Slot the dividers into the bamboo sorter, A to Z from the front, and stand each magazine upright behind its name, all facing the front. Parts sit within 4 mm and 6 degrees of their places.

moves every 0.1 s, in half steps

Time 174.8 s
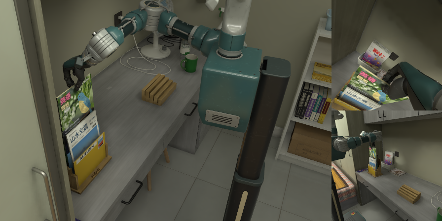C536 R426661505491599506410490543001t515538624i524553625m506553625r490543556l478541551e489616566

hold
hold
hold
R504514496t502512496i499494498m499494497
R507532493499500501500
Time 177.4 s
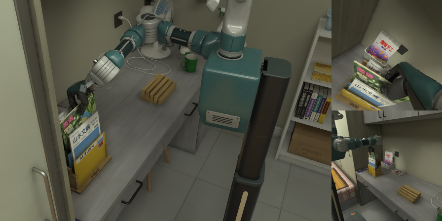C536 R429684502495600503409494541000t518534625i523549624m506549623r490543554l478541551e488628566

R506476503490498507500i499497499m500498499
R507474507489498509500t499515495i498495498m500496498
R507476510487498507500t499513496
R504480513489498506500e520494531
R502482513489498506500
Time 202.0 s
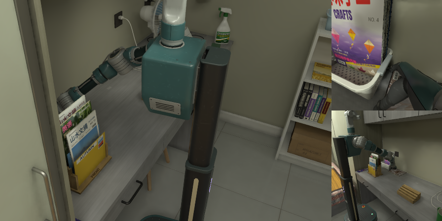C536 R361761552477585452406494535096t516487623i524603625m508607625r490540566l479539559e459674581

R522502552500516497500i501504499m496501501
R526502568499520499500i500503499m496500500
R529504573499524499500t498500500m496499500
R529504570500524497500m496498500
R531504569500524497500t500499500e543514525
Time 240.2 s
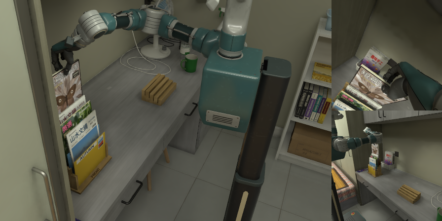C536 R417649510490599503408490537002t515537624i524554625m506554626r489543556l478542551e490621568

hold
R504514496
R507532493
R510546493
R510548493e500520503
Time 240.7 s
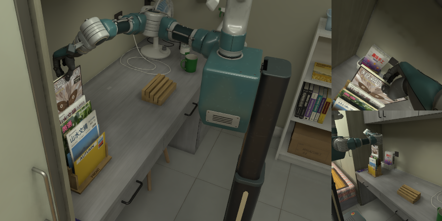C536 R418656510490599503408490537002t515537624i524554625m506554626r489543556l478542551e490624568

R508552494500500497500
R507554493
R506556494
R504554496499500499500
R503550497
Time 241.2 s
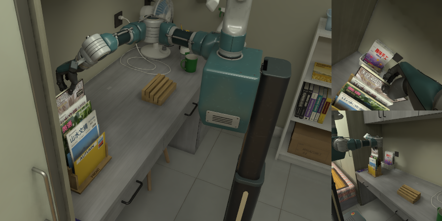C536 R419670509492600502407492537002t515537624i524554625m506554625r489543556l478542551e490631569

R503544497
R503538497
R503532497e503514503
R503520497e501504501
hold
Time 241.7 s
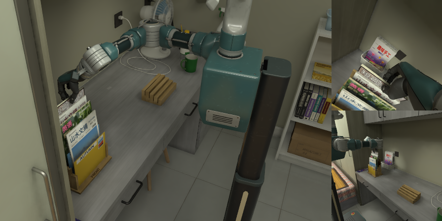C536 R419679509492600502407492537002t515537624i524554625m506554625r489543556l478542551e491635569

hold
hold
R501498499
hold
Ri498495499m500494497
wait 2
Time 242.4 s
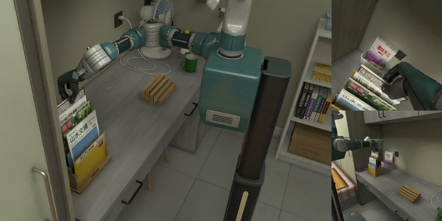C536 R419678509492600502407492537002t515537624i523554626m506553625r489543556l478542551e491635570

R501502496501500499500
R500506494
R501512493
R501512496
hold
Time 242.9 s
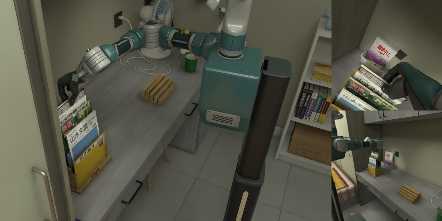C536 R419680509492600502407492537002t515537624i523554626m506553625r489543556l478542551e490636569

R500506497
R492506500
R483504503
R479504504
R480504503
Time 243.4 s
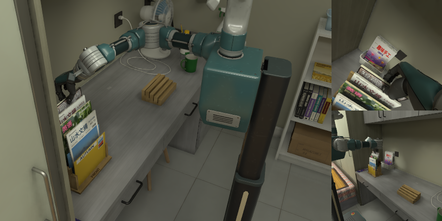C536 R415680511492600503407492537002t514537624i523554626m506553625r489543556l478542551e490636568

R489504500
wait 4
R500504497t500507498i500498499m500498499
Rt500501500i500501500m500500501
Rt500499500m500501500
R500504497t500499500i500502500m500502500
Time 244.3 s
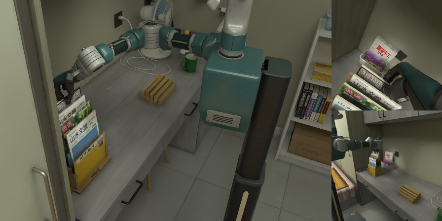C536 R414681511493600502407492537005t514534625i523555626m506554626r489543556l478542551e490637568

Rt501498499i500503500m500503499
Rt501498500i500503500m500504500
Rt501496499i500506500m500507500r500499502l501498502
Rr500498506l500499503
Rt501499500r500499505l501498506
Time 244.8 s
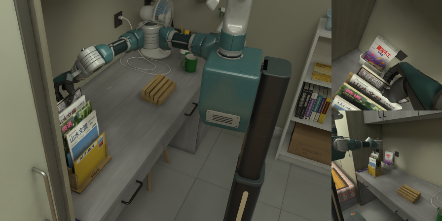C536 R414681511493600502407492537016t515530624i523561625m506561625r490541560l478540553e490637568

Rt500502500i501502500r500499503l500500504
R503488497r500500502l500500502
R503466497r500500502l500500502
R509444506501500504500t500494500i500506500m500506500
R521432521504500507500t500488500i500512500m500512500r500500502
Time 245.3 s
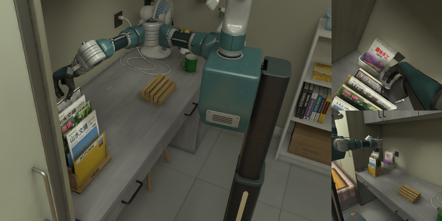C536 R415674512491600503408490537021t515529624i524565625m506564625r490541563l478540558e490634569

R546438548506500511500m500512500r500500502l501500501e535468553
R569452573509500520500l501500501e560476581
R583468590510500524500r500500502e580490595
R586476592512500522500l500499501e590500594
R573480580510500518500r500499501e584496574
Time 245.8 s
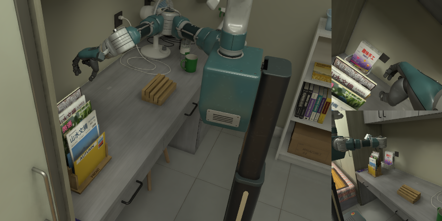C536 R432663532474596510411472535040t515520624i524574625m506575625r490541566l478539559e506629588

R556486557509502514500
R533490532504500510500
R514494511
R504498501
R501500496501500499500
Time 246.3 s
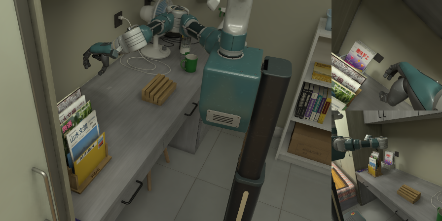C536 R438662539469594513412466535040t515520624i524574625m506575625r490540566l478539560e516629596

hold
hold
hold
hold
hold
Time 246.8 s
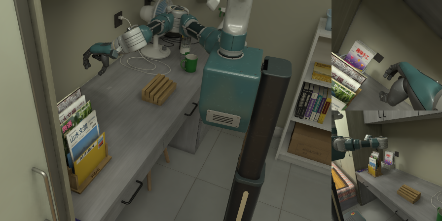C536 R438662539469594513412466534040t515520624i524574625m506575625r490540566l478539560e516629596

hold
hold
hold
hold
hold
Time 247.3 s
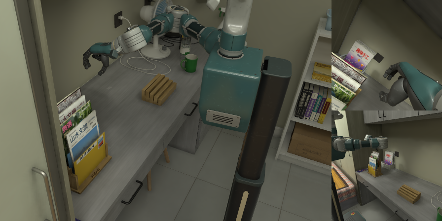C536 R438662539469594513412466534040t515520624i524574625m506575625r490540566l478539560e516629596

done
